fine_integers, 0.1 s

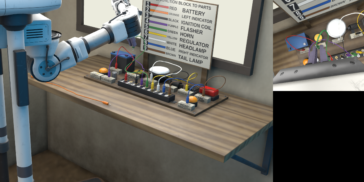R 821 377 194, 42 11 -90, 26 -96 0, 10. Base. Camera -218 -1372 727, 49 80 -36, 86 -51 5
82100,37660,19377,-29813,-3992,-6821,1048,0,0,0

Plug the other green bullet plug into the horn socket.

83191,36912,14518,-28972,-4907,-8195,10,6,-3,0
